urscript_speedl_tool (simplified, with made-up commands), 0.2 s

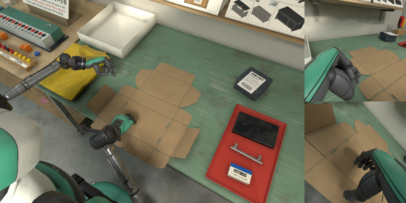R -172 795 390, 4 100 8, 32 -9 94, 68, tips 15 6 125, 21 89 125, 4 88 125, -12 89 122, -28 91 109. L -232 743 663, 65 68 -36, -68 29 -68, 0, tips 21 -44 80, 18 -46 124, 6 -44 74, -10 -40 66, -23 -38 59. Base. Camera 838, -5 83 56, 100 6 0

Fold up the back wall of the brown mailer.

right: speedl(in_tool([0.067, -0.012, 0.076, -0.05, -0.03, 0.13]), a=5)
right: rq_move(75)
right: set_thumb([0.000, 0.000, 0.000])
right: set_index([0.000, 0.000, 0.000])
right: set_middle([0.000, 0.000, 0.000])
right: set_ring([0.000, 0.000, 0.000])
right: set_little([0.000, 0.000, 0.000])
left: speedl(in_tool([-0.027, -0.064, 0.007, 0.29, 0.38, -0.43]), a=5)
left: rq_move(255)
left: set_thumb([0.000, 0.000, 0.000])
left: set_index([0.000, 0.000, 0.000])
left: set_middle([0.000, 0.000, 0.000])
left: set_ring([0.000, 0.000, 0.000])
left: set_little([0.000, 0.000, 0.000])
set_base([0.000, 0.000, 0.00])
